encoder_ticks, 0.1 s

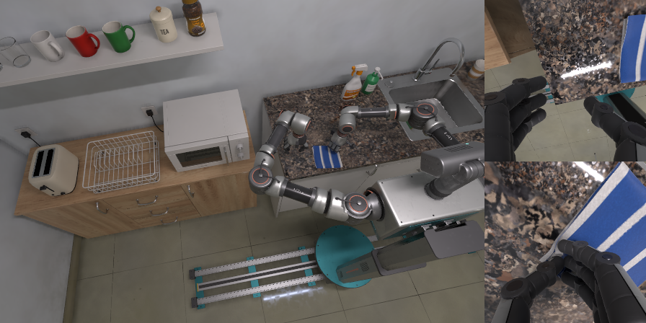R joints 84 2 -102 70 -90 76 124, 521 77 933, -2 3 -100, -57 82 3, 0, tips 0 -10 146, 23 1 146, 0 5 149, -23 0 146. L joints 89 64 -86 104 -90 93 -69, 492 343 1065, 1 0 -100, -34 -94 0, 45, tips 0 32 145, 23 -31 146, 0 -31 146, -23 -31 146. Torso joints 765. Base. Camera -165 688 2270, 47 -4 -88, -19 -98 -5
3009,2070,890,2847,1029,2909,3454,0,0,-10,146,23,1,146,0,5,149,-23,0,146,3062,2776,1067,3236,1025,3103,1258,45,0,32,145,23,-31,146,0,-31,146,-23,-31,146,765,0,0,2048

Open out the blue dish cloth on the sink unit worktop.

3008,2070,890,2846,1028,2909,3453,1,0,-2,142,23,-2,145,0,-2,145,-23,-2,146,3062,2776,1067,3236,1025,3103,1257,46,0,32,145,23,-31,146,0,-30,146,-23,-31,146,765,0,0,2048
